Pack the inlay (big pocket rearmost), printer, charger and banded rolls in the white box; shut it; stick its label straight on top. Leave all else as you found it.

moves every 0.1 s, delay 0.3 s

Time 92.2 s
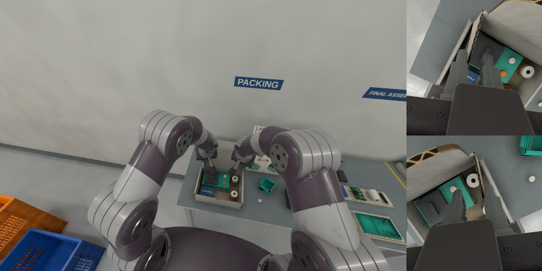C545 R548656353514594531591501458033e546551287 L500655362498594533600500506031e479549300

R533493499491490520500 L469493513484509486500
R535502503491495524500 L469502517483505482500
R531508506492498522500 L474508517485502483500
R522513509494499516500 L483512516489500488500
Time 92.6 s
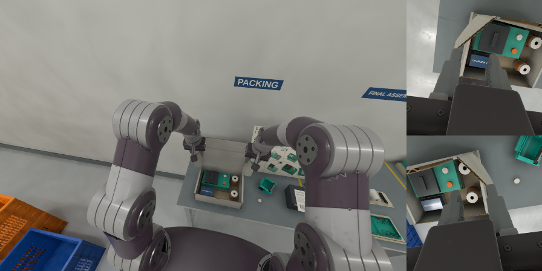C545 R559647352491598520597513480033e558547287 L489647365515598515598487483035e468546305

R510517511496500509500 L495517514493500493500
R499520514497500504500 L506520513496500497500
R491518514 L513518510498500500500
R488511509 L515511504
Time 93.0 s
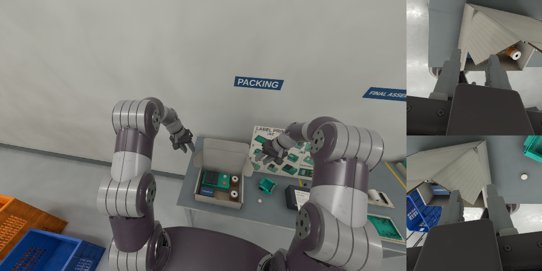C545 R568653355467594510591535479033e570557296 L481653371534594497593466486035e460555317

R489504504 L512504499
R493500500500500499500
hold
R500499499500500500503
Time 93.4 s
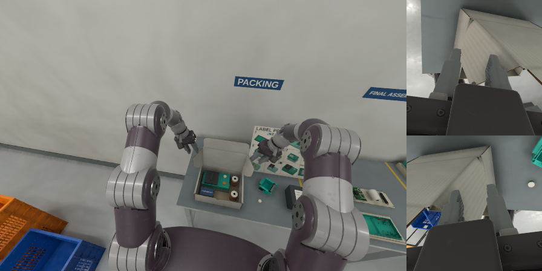C545 R564658359466594508591535479033e569561301 L487658374534594495593466487035e463560322

hold
hold
hold
hold
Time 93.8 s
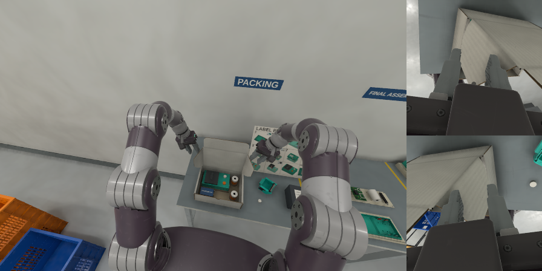C545 R564658360466594508591535479036e569562302 L487658374534594495593466487035e463560322

R498499499 L502499499
R494499500500501500500 L506500498
R490499501 L509500497
R490499501 L509500497500500499500
R495499500
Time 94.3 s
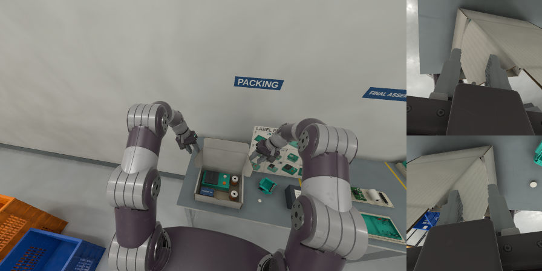C545 R563658360467594508591534478035e568561302 L488658374534594495593466487035e464560322

R499499499 L500500500
R499500496 L498500497
R497501489 L498501489
R494503481 L497504480
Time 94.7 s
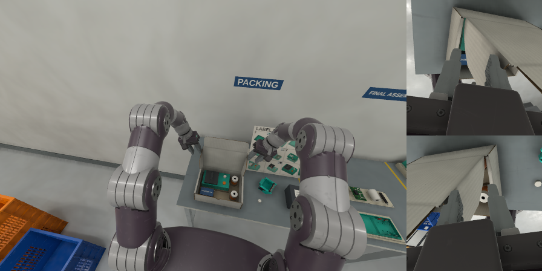C545 R561658360467594508591534478035e567561302 L490658374534594495593465487035e464560322

R492506473 L496506472
R491510468 L494509468
R491513468 L493512468
R491516469 L494515469
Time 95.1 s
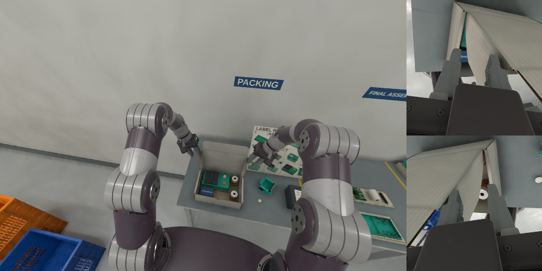C545 R559660354467594509591534478035e566558299 L489660367534594496593465487034e464558319

R491520470 L495518471
R492523472499500500500 L495521473499500501500
R492525474499500499500 L495523475
R493527477499500498500 L496526478500500502500
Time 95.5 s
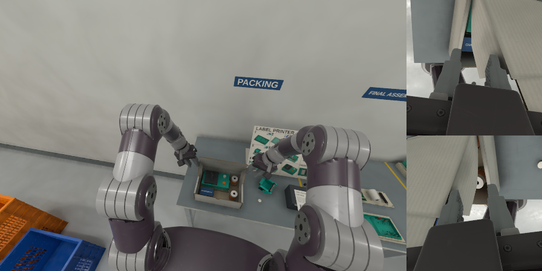C545 R557666341467594509591534478035e565557295 L487667354534594496593465487034e463556316

R493530480 L496528481
R494532483499499498500 L496529484500500502500
R495534487 L497530487500500502500
R495532490499500498500 L498528490
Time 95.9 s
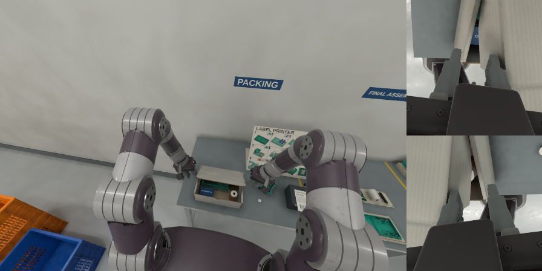C545 R555677332469595509592532477035e565561296 L485678345532595496594468487034e463561317

R497526493 L498523493500500501500
R498516495 L499514495
R498508496 L500506497
hold
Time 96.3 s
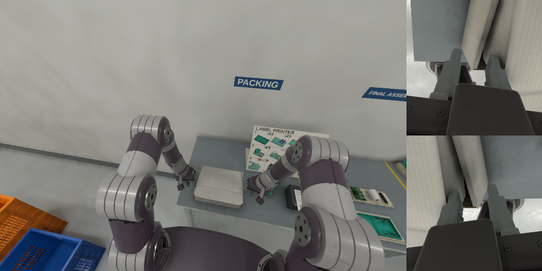C545 R554689327471595507592530476035e566569299 L484690340529595496595470487035e465569320

hold
hold
R503496497 L496495499
R508493496 L491492500
R510491496 L489491501
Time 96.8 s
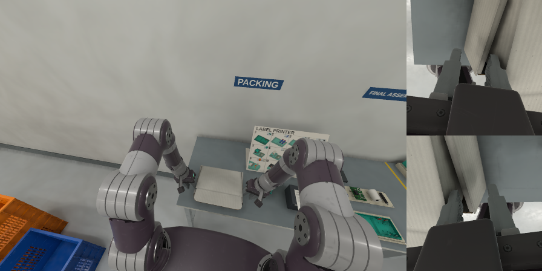C545 R554691327471596507593530476035e566571299 L484691340529596496595470487035e465570320

R510492497 L490492501
R506495498 L494495501
R502498499
L500499499
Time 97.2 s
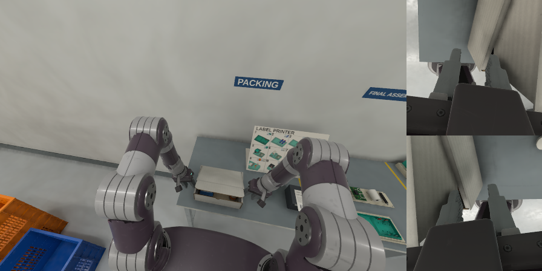C545 R557689326471595507593530477036e568568298 L481689340530595496595470487035e462568319

hold
R500499499 L500498499
L499492500500500501500
L499483501501501502496
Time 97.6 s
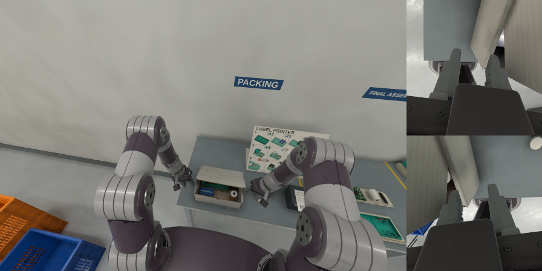C545 R558688326471595507593530477036e568568298 L480688341530595496595470487035e461567319

L499467503501501504500
L500454504501501506494
L499445506501502507500
L499442506501502507497
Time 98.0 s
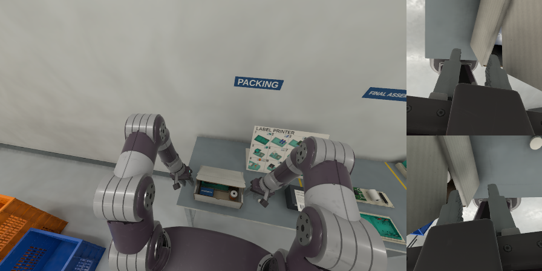C545 R558688326471595507593530477036e568568297 L480683341528596496595472486031e462561316

L499441506501502508500
L503443505500502508487
L519455501500501509500
L537471496501501509488
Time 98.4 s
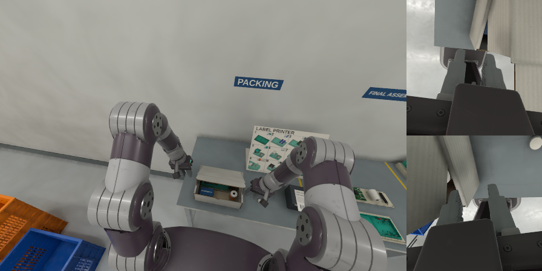C545 R558688326471595507593530477036e568568298 L479660344518598498597482483025e464545303

L548490489501501508500
R501499500500500500497 L550505483501500507500
R504495506500499499500 L542516473
R508489513500499499497 L532522464
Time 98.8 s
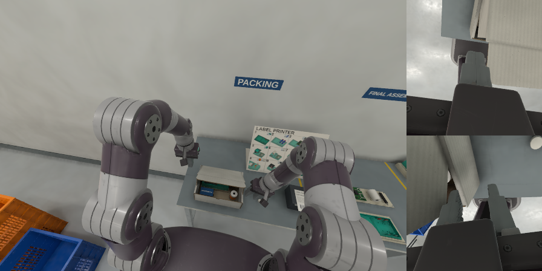C545 R558688326471596507593530477036e569568298 L490644345505600500598495481000e471541295

R514481525499498498500 L524526460
R520475537499497497494 L520529460
R520476547499497497500 L516535463
R515482553500497498486 L512540467
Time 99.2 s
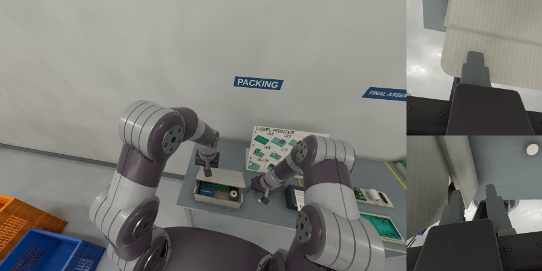C545 R560685330472596507593529478031e569566299 L506651333499600501598501482000e480543293

R503495556500498500500 L508543471
R490509556501499502489 L506545475
R480518552 L504545478
R474522544502500502500 L503544482500500500500
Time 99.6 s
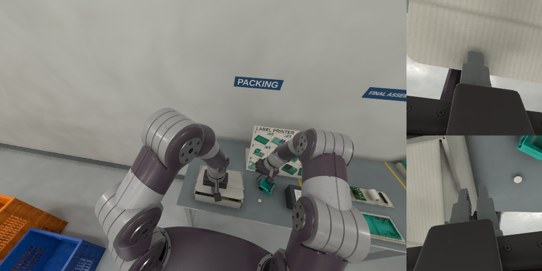C545 R567677352475597505595526482011e570570307 L512666319500600501598501481000e490549294

R468524528502500502500 L502540487
R464526514 L501535491
R462527508 L500532495
R462527505 L499531498
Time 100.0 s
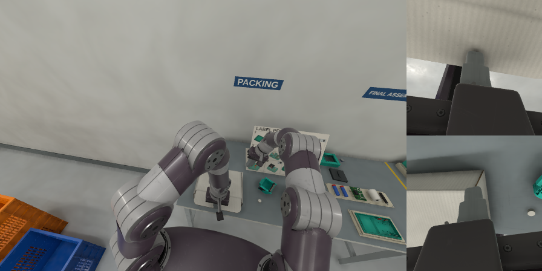C545 R559685372472596504594528482000e565586317 L514685310499600500598501481000e501562298

R468521500 L499530499
R477514496 L498531498
R485508491 L498528498
R491503489 L498522498
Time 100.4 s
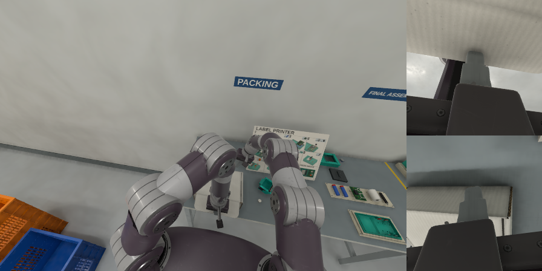C545 R544696375472596505594529483000e557594321 L515699309500600500598500481000e507573302

R496500492 L499513499
hold
hold
hold
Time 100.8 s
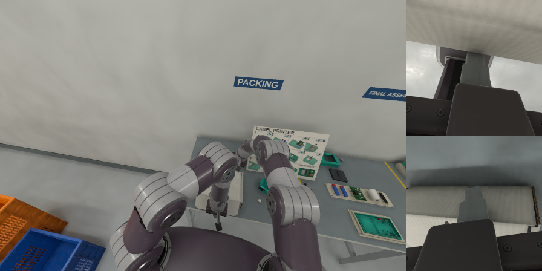C545 R539699372471596506594529482000e555593321 L514709309500600500598500481000e508582304

hold
L500491502
L500483503
Re500501501 L501474505501500499500e485479491
L502469508502500498500
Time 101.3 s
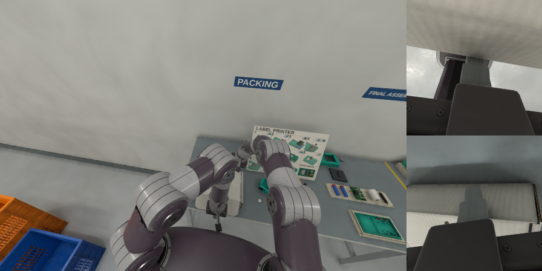C545 R539699372471596506594529483000e555593321 L514709309500600500598500481000e508581303

L503467513503500497500
L504468517504500497500
L505473523505500495500
L506479529506500494500
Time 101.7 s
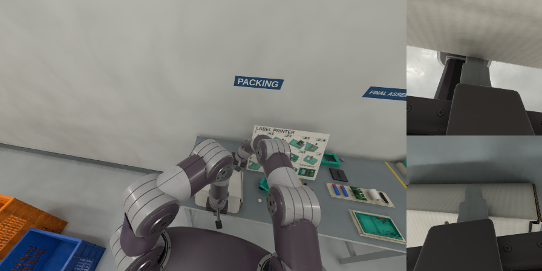C545 R539698372471596506594529483000e555592321 L515698311501600501598499481000e501570300

L506485533507500494500
L506488534508500494500
L504492529507500495500
L503494523505499497500
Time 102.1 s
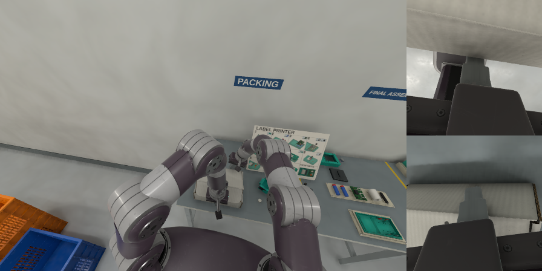C545 R539698372471596506594529483000e555592321 L517688321508599508598494481000e496564301

L501496513
hold
L499499501501500500500
hold
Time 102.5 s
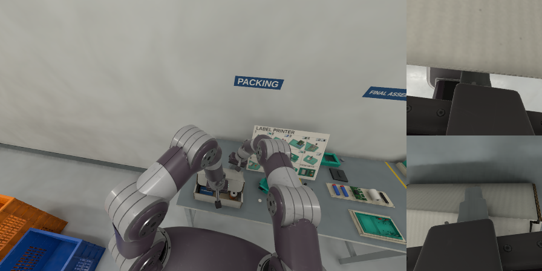C545 R539698372471596506594529483000e555592320 L519685332514598516598489481000e493564303

hold
L497502488500500499500
R499498498 L495505479
R500492499 L496504483
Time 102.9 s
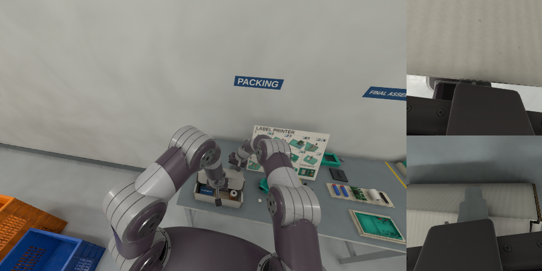C545 R539698372471596506594529483000e555592320 L519685333514598517598490480000e493564302

R501482500 L498501492
R504470500
R506461497
R509458485
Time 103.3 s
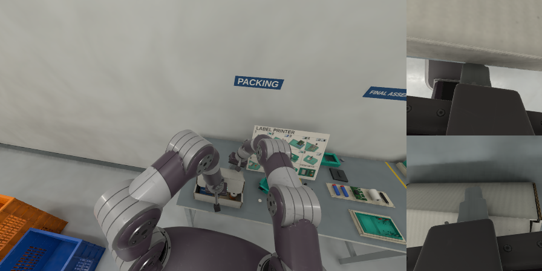C545 R539696372471596506594529483000e555590320 L518686327515597517597488480000e491566298

R511458471
R509462461 L500500498
R506469457
R501482458
